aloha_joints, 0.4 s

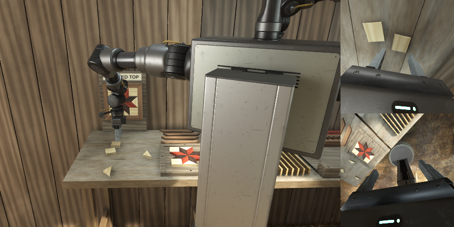R joints 131 0 -88 121 -68 36 -142, 317 13 453, 0 0 -100, 0 -100 0, 110. L joints 71 86 -114 77 -48 7 25, 280 714 61, -1 0 -100, 86 51 -1, 61. Torso joints 862. Base. Camera -673 -91 654, 83 43 -35, 46 -89 2
[1.240, 1.500, -1.989, 1.345, -0.838, 0.129, 0.434, 0.56, 2.286, 0.007, -1.530, 2.105, -1.188, 0.622, -2.474, 1.00, 0.862, 0.000, 0.000, 0.000]

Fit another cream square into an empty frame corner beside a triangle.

[1.201, 1.477, -2.004, 1.258, -0.789, 0.190, 0.410, 0.56, 2.286, 0.006, -1.530, 2.105, -1.188, 0.622, -2.474, 1.00, 0.862, 0.000, 0.000, 0.000]
